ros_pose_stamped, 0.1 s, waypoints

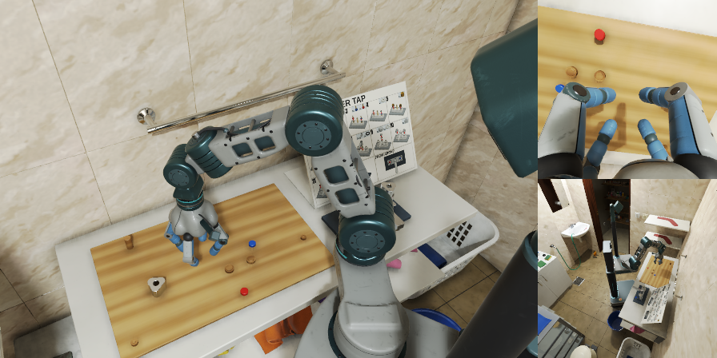R 495 -26 115, -1 0 -100, 94 35 -1, 54, tips 0 -36 158, 37 0 158, 0 37 158, -37 0 157. Base. Camera 55 463 916, 34 -66 -67, -88 -47 2
pose: {position: {x: 0.4947, y: -0.0256, z: 0.1147}, orientation: {x: -0.572, y: -0.820, z: 0.005, w: 0.002}}
gripper: {position: 0.0540}
thumb: {thumb_x: 0.0000, thumb_y: -0.0363, thumb_z: 0.1576}
index: {index_x: 0.0368, index_y: 0.0000, index_z: 0.1579}
middle: {middle_x: 0.0000, middle_y: 0.0367, middle_z: 0.1577}
ring: {ring_x: -0.0367, ring_y: 0.0000, ring_z: 0.1571}
base: {forward: 0.0000, left: 0.0000, turn_left: 0.000}

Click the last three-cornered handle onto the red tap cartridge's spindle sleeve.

pose: {position: {x: 0.5321, y: 0.0183, z: 0.1039}, orientation: {x: -0.587, y: -0.809, z: -0.001, w: 0.000}}
gripper: {position: 0.0546}
index: {index_x: 0.0369, index_y: 0.0000, index_z: 0.1578}
middle: {middle_x: 0.0000, middle_y: 0.0366, middle_z: 0.1578}
ring: {ring_x: -0.0364, ring_y: 0.0000, ring_z: 0.1570}
base: {forward: 0.0011, left: -0.0001, turn_left: 0.000}
